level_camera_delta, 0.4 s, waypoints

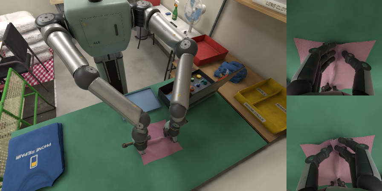R -14 801 210, 0 100 1, -36 -1 93, 3, tips 0 -13 146, 23 19 146, 0 7 148, -23 20 146. L 166 801 284, -1 100 3, 36 3 -93, 15, tips 0 30 145, 23 -4 148, 0 -3 147, -23 -2 147. Base. Camera 820, 0 81 59, 100 0 0

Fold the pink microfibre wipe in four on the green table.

R500504500499500499497t500517492i500492498m500490496r500492498 L500503500500500499485t500482495i500509495m500506496r500507495 B500500500
